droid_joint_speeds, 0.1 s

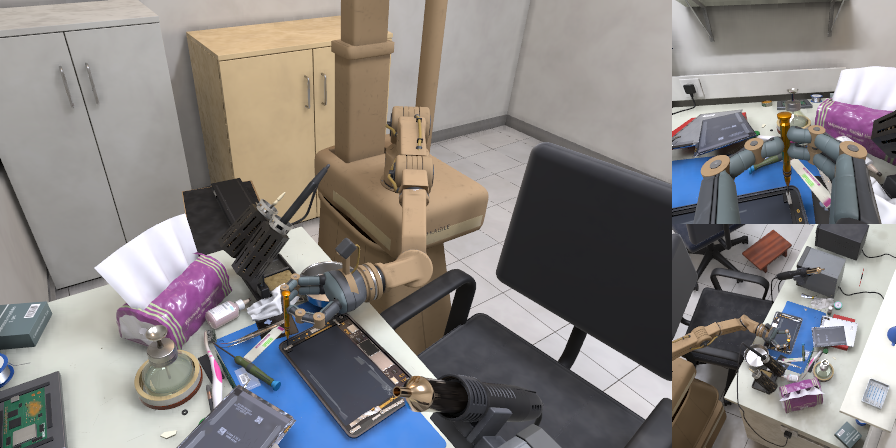R joints 35 85 32 94 -73 51, 404 -474 843, -5 -100 2, -100 5 0, 2, tips 0 -7 107, 10 9 110, -10 9 110. Torso joints 274. Camera 892 -659 1337, -73 40 -55, 49 87 0

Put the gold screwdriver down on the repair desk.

[0.00, 0.00, 0.00, 0.00, 0.00, 0.00, 1.00, 0.000, 0.000, 0.000, 0.000, 0.000, 0.000, 0.000, 0.000, 0.000, 0.000]
